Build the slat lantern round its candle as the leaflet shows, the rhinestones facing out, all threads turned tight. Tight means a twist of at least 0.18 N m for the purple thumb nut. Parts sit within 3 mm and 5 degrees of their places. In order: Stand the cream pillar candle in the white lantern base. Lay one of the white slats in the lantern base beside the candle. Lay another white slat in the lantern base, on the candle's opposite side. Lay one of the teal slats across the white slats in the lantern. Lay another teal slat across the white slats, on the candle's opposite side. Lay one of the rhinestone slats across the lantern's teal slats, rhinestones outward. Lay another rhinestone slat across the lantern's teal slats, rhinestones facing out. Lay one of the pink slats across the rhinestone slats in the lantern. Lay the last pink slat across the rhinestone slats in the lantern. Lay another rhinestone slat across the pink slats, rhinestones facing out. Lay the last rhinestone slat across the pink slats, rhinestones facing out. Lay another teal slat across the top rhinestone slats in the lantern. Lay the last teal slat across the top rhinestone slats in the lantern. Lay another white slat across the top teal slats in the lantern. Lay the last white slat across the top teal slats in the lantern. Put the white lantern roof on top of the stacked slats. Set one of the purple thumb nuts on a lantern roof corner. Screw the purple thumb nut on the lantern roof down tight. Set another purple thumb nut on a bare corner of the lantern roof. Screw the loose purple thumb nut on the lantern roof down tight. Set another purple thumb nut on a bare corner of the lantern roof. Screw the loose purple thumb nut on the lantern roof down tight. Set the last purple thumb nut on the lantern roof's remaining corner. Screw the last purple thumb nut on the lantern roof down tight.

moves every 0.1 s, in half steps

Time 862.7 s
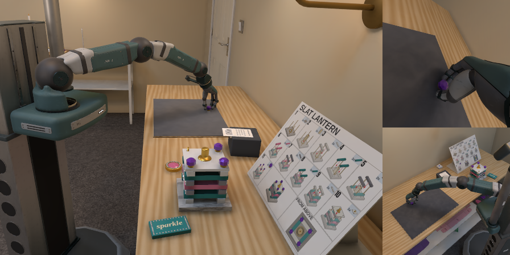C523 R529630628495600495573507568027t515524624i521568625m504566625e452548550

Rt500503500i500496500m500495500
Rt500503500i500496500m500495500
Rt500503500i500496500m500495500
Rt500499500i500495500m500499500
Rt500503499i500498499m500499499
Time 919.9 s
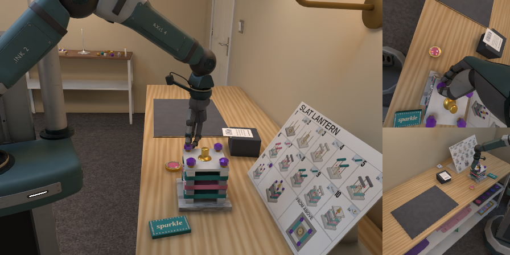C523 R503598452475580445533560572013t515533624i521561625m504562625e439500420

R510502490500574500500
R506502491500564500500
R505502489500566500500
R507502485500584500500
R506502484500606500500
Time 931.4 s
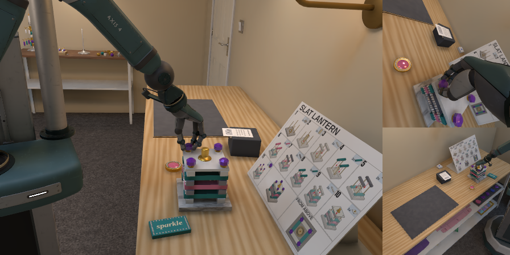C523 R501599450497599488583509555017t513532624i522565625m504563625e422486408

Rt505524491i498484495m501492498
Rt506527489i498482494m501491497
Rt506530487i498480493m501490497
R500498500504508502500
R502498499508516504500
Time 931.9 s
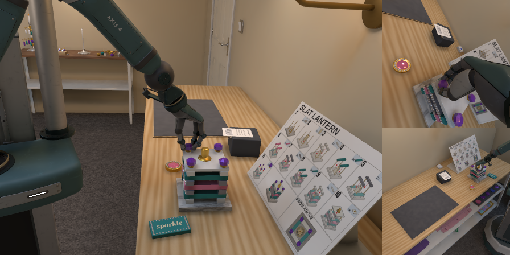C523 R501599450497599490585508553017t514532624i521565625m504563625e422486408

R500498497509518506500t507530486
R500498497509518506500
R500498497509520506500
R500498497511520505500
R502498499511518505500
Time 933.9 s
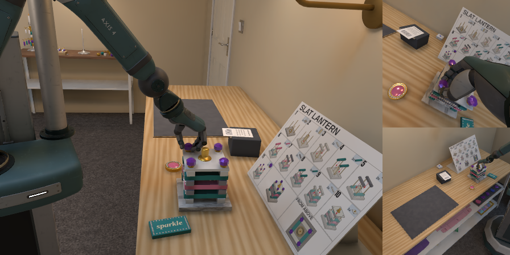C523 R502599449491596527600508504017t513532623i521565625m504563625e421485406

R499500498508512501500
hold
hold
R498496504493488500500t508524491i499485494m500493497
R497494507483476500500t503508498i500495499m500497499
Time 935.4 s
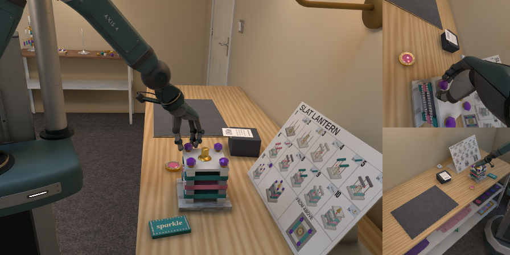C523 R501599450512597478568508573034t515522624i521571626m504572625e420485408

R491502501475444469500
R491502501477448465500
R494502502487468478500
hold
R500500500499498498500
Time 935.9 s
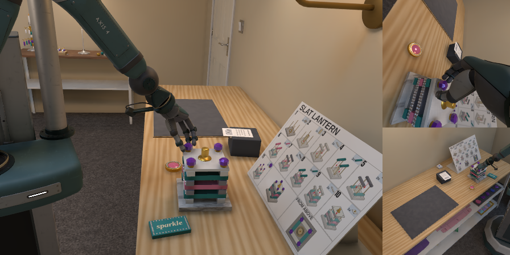C523 R501599450538589473545509589034t515522624i521571626m504572625e418484408

R500500500500500500500
Rt500504500i500494500m500495500
hold
Rt500504500i500494500m500495500
Rt500504500i500499500m500495500
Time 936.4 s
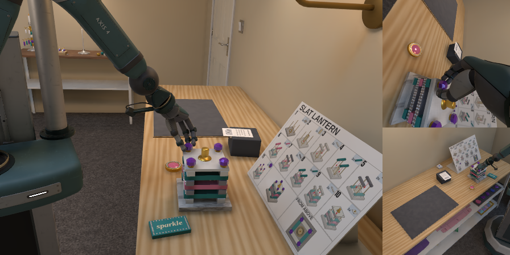C523 R501599450538589473545509589025t515526624i521567626m504567625e418484408

Rt500504500m500499500
Rt500504500
Rt500504500m500501499
Rt500499500i500497499m500499499
Rt501511497i499489497m500494498
Rt502522492i499482494m501490497
Rt502524491i499482494
Rt503526490i499481494m501490497
Rt502521492i499485495m500492497
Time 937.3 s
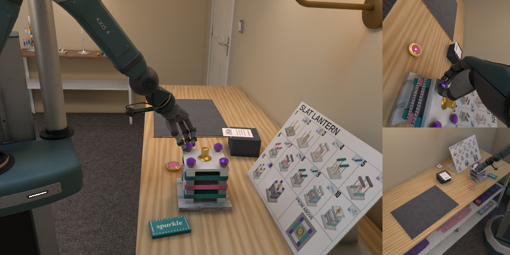C523 R500599450538589473545508589018t515531624i521564625m504565625e418484408

hold
Ri499486495
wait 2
R499498496
hold
Rt503522492i499485495m501491497
Rt503525490i499482494m501490496
Rt503528488i499480493m501489496
Rt504530487i499479492m500488495
R502498496502506503500
R507500495505514511500i498480492
R507500495508520514500
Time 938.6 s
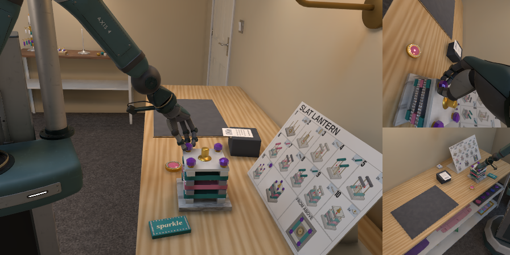C523 R501599450533590473549508587017t515532624i523563625m504565625e418484408

R507500495509522516500
R508500494509522516500
R508498494509522513500
R507498493508522511500
R507498493510522510500
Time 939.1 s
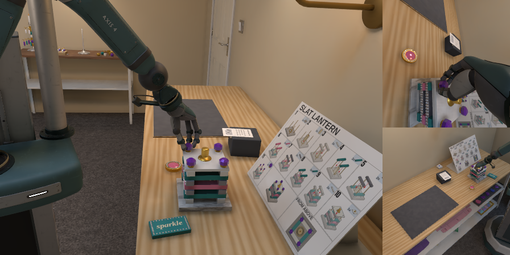C523 R501599450515596476565509576017t513532624i523563625m503565624e420485408

R507500493510522510500
R507498493510522510500t508530487i497482493
R507498493510524510500
R507498493510524510500
R506498491510522507500t509531487
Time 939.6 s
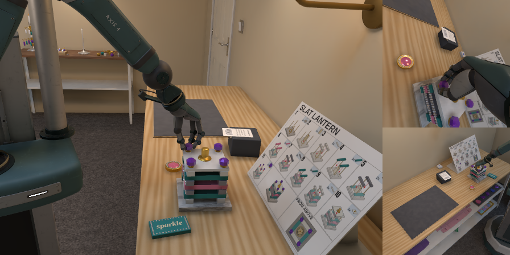C523 R501599450502599484578509562017t512532624i522563625m503565624e421485408

R506500491510522507500
R506500491507518507500
R504500492505510504500
Rt510531486
hold
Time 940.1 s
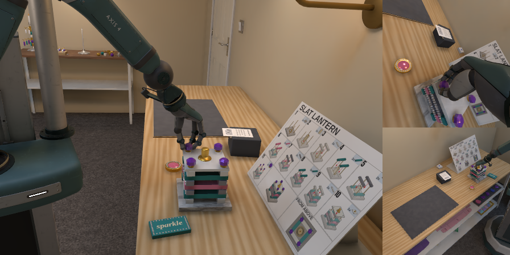C523 R501599450498599488583508555017t512532624i522563625m503565624e421485408

hold
R504500492505510504500
R506498491509520506500
R506500491510524507500
R506500491512524506500t511531486i498481492
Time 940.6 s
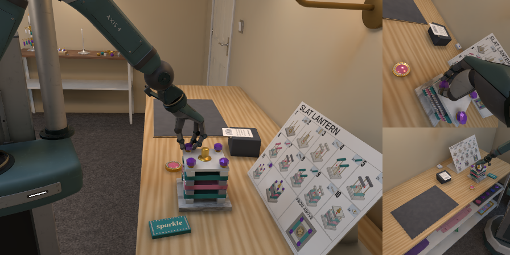C523 R501599450493600495589508545017t512532624i522563625m503565624e421486408

R505500489512524506500
R505498489512524506500
R505500489512524506500
R503500490511522505500
R501500492507514503500t512531486i499479492m501490497
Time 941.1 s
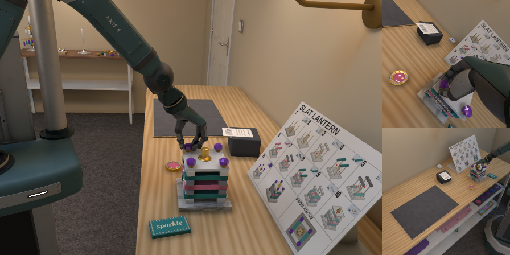C523 R501599450489599506595509530018t512532624i521564625m504565624e421485407

hold
hold
Rt503529487i500482493
R503498493501504502500
R503498493506510501500
R503500493510516503500
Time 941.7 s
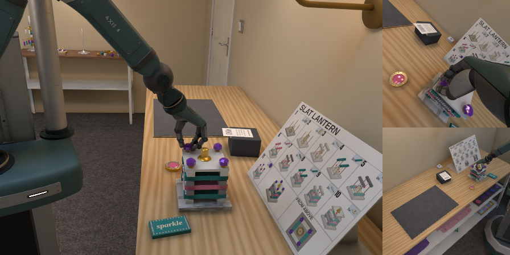C523 R501599450489599509596508525015t520533624i522562625m504564624e421485407

R503500493512520504500t501529487
R503500493512520504500
R503498493508514501500
hold
hold
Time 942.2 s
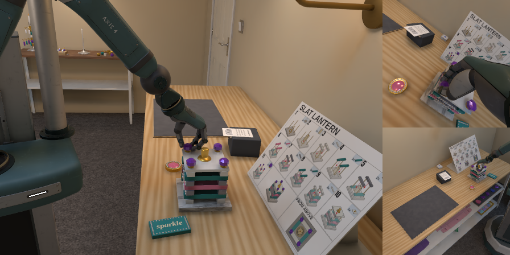C523 R501599450489598518599508514015t518532624i522561625m504565624e421485406

R499496496493488500500t502523491i498487495m500492497
R495494496486476498500t500508498i499496499m500497499
R496496498483472497500t500499500i500501500m500501500
R497496500482472496500t500497500i501503500m500503500
R500494503484470494500t499496499i501505499m500505500
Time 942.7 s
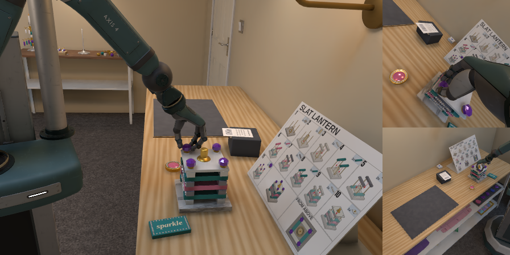C523 R501598449489599504594509532020t519530624i522564625m504566624e421485406

R500496503483468493500t497491500i500508500m500507501
R498500504479460488500t496491500i499507501m500504501
R495502503474450484500t497495501
R492502506473444480500t499499500i499501500
R492500506475446479500
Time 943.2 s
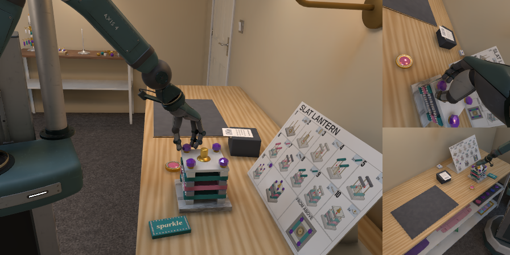C523 R501598449505598482575508565035t515521624i522572626m504572625e420485407

R497500502485468486500t500501500
R499500498494490495500
hold
R498500501500500500500
hold
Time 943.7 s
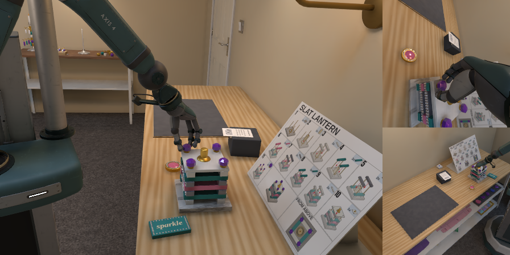C523 R500598449515596476565509575034t515522624i522571625m504572625e419484407

hold
hold
R500500503
hold
hold
hold
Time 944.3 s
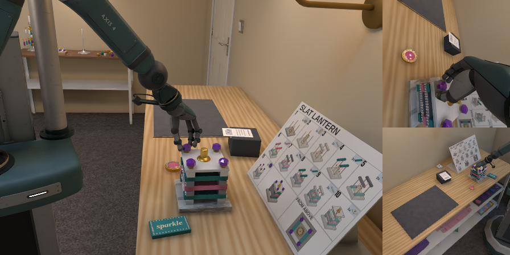C523 R500598449515596477565508575034t516522624i522571625m504571625e419485407

R498492497
R495488493499498498500
R497498495
R500512497
R502514499
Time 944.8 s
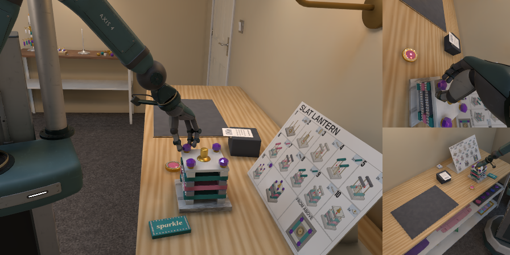C523 R500599449515596476565509576034t516522624i522571625m504571625e419484407

hold
hold
hold
Rt500505500i500496500m500495500
hold
Ri500496500m500495500
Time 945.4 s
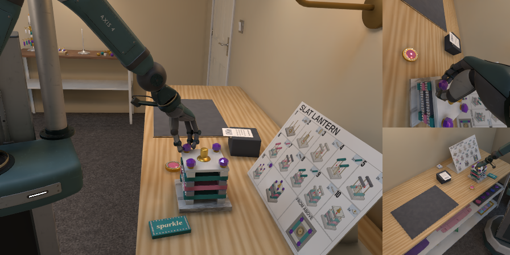C523 R500599448515596476565508576028t516525624i522568625m504568625e419484407

Rt500504500i500496500m500495500
Rt499504500i499500500m500499500
Rt499504500
Rt500504500i500501500
Rt500500499i500499500m500498500
Rt501511497i500491498m500494498
Rt502523492i499483495m500490496
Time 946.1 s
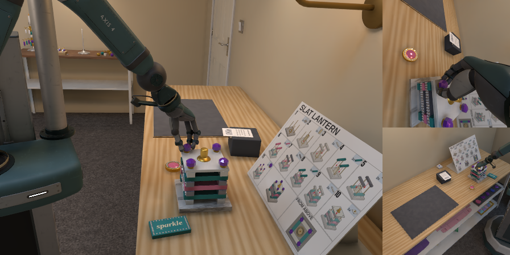C523 R500599449515596476565508576019t515531624i521566625m504566626e419484407

Rt504531487i499479492m501487495
hold
Rt502524491i499484495m501490496
Rt502521492i499487496
Rm500491497
hold
hold
R500498497
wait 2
R502498496503508505500
R503500498507516510500t502523491i499485495m501490496
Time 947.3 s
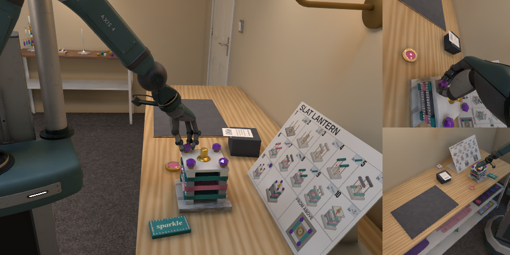C523 R500599449512597477567509573018t515532624i521565625m503565626e419484407

R503500498510520510500
R504498495510522507500t503526489i499483494m501489495
R504498495510522507500t504529487i499481493m501488495
R504498495509522509500t505530487i499480493
R504498495510522507500
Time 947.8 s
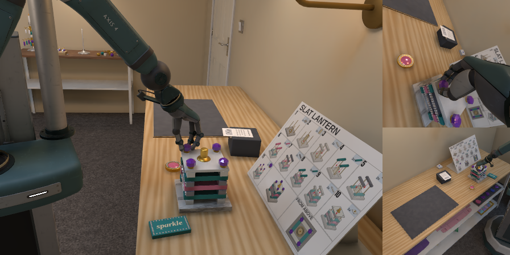C523 R500599449501599485580509560016t512533624i523564625m504564625e420485407

R504498495510522507500t507530487
R504498495510522507500
R504498495510522507500
R504498495512522506500t510531486
R503498493511522505500
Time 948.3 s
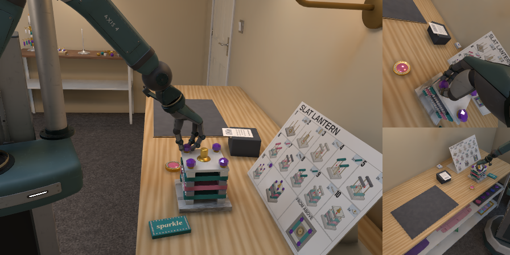C523 R500599449493600496589508544016t510533623i524563625m504565625e420485407

R503498493511522505500
R503498493511520505500
R503498493507514503500t514530486m501487495
hold
Rt515531486i496481492
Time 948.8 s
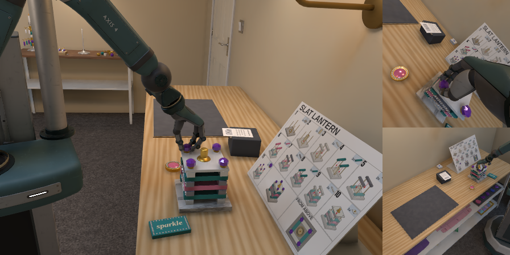C523 R500599449491600503594508534016t509533623i524563625m505565625e420485406

hold
R502498496501502502500t516531486
R502500496502506503500
R501500494505512504500
R501498494507514503500t517532485
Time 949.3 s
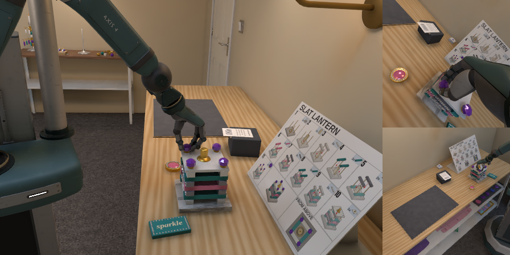C523 R500599449489599506595509530017t510532623i521564625m505565625e420485406

R501498494507512503500
R501500494504508502500
hold
Rt519532485
hold
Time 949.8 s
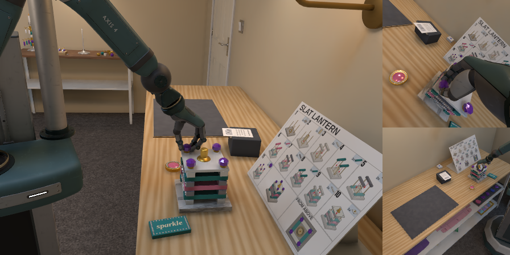C523 R500599449489599508596508526017t510532623i521564625m505565625e420485406

R501498494501504502500
R501498494504508502500
R501500494507514503500t519532484
R501500494510516503500
R501498494510516503500
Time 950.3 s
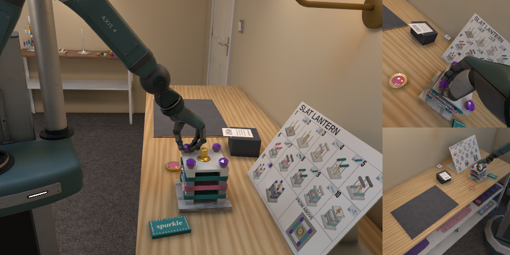C523 R500599448489598514598509519017t511532623i521564625m505565625e420485406

R501498494506512501500
R500500497503506500500
hold
hold
R499496498493490500500t513525490i499485494m500491497
R497494500486476498500t506509498i499495498m500497499
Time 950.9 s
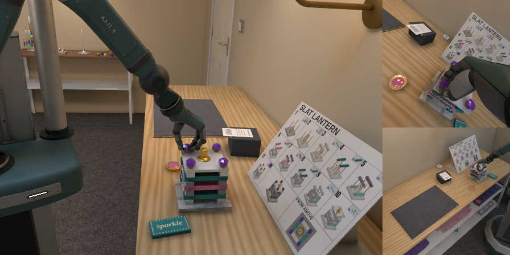C523 R500599448489598514598508519017t511532623i521565625m505565625e420485406

R497494502483472497500t500499500i500501500m500501500
R497494502485472496500t499496500i500502500m500503500
R498496501488478496500t499495500i500503500m500504500
R498498501490484497500t502487500i500509499m500510499
R498500501496490498500t503490501i500510500m500509500
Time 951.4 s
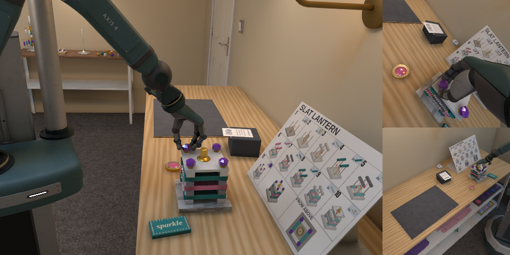C523 R500598448491600499592509539030t511526624i521571625m504571625e420485406

R500500500i500505500m500503500
R500498500500500500500t502498500i500499500
hold
R500496500t501494500i500504500m500505500
R496472498t501490500i500510500m500510500
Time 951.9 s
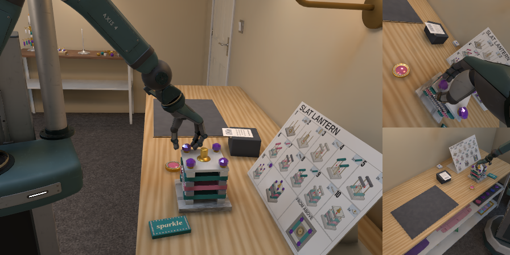C523 R500598449491600498591509541042t514518624i521575625m504575625e420485406

R488448494
R462436481500500497500
R434440466501498494500
R414448455503498493500
R408458453503500493500
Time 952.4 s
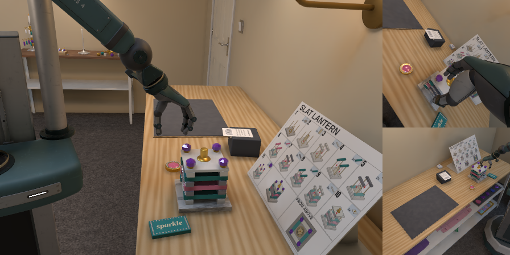C523 R487583442496600499591504541059t515510624i521584625m504584625e400478397

R417468459501500494500
R430474464500498497500
R442478470500498497500
R454484476
R474492487500500500500
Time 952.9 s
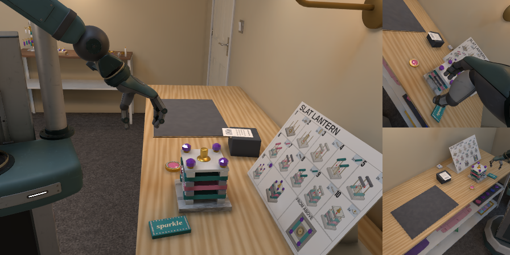C523 R469576433500600500591500542059t515510624i521584625m504584625e376478386

hold
hold
hold
R500498500
R504514499t500490500i500510500m500510500
